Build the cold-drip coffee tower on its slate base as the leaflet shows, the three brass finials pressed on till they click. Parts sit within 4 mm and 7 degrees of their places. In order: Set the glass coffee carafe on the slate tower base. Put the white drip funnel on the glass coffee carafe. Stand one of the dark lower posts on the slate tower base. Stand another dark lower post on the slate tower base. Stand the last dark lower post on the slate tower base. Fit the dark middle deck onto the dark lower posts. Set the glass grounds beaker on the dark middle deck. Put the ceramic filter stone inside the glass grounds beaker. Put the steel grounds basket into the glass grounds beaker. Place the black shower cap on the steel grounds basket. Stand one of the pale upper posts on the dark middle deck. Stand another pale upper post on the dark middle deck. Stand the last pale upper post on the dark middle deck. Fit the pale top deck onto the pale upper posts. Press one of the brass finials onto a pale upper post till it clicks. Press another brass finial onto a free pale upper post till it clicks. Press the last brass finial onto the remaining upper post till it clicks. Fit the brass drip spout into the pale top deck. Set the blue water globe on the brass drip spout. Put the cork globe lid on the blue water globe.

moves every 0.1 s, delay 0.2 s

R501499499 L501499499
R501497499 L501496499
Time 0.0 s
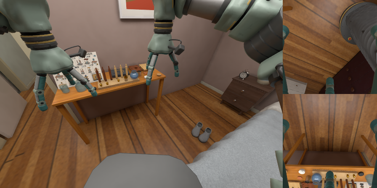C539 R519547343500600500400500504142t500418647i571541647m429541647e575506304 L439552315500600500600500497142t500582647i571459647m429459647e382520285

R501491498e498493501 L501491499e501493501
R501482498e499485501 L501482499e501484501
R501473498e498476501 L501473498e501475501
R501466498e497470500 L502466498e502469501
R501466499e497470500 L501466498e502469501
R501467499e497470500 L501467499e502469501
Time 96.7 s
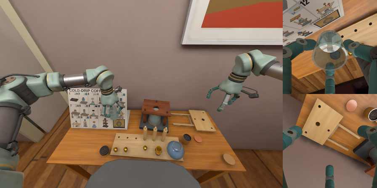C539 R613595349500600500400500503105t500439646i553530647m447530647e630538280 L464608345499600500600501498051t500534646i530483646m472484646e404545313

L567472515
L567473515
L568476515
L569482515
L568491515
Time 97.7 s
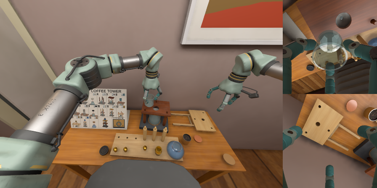C539 R613595349499600500400499503105t500439646i553530647m447530647e630538280 L518597358499600499600501498051t500534646i530483646m472484646e459539322

L512511502
hold
hold
hold
hold
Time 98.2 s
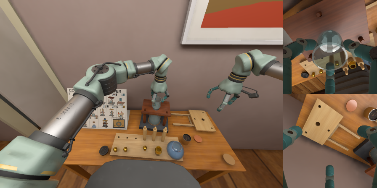C539 R613595349499600500400499503105t500439646i553530647m447530647e630538280 L526603361500600500600500498051t500534646i530483646m472484646e467543322

L498499498
L497501497501500499500
L497503497
L498505497
L498506498
L499506498
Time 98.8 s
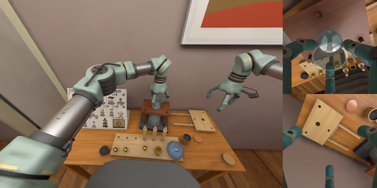C539 R613595349499600500400499503105t500439646i553530647m447530647e630538280 L526604360500600501600500498051t500534646i530483646m472484646e465544322

L498506498
L499506498
L498506498
L498506499
L498506499
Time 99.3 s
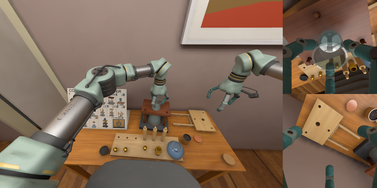C539 R613595349499600500400499503105t500439646i553530647m447530647e630538280 L526607360500600501600500498051t500534646i530483646m472484646e465546322

L499505499
L499503498
L499498498
hold
hold
